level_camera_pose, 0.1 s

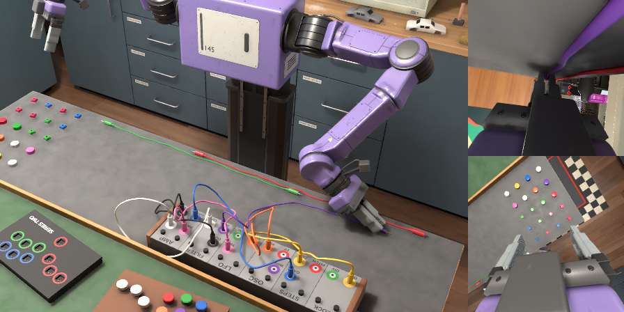R -552 727 1462, -34 90 -26, -60 0 80, 94. L 341 954 945, 70 58 -42, 51 0 86, 10. Base. Camera 972, 0 62 79, 100 0 0
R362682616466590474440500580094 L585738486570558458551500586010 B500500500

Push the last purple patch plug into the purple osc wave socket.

R362682615466590474440500580094 L585739486570558458551500586000
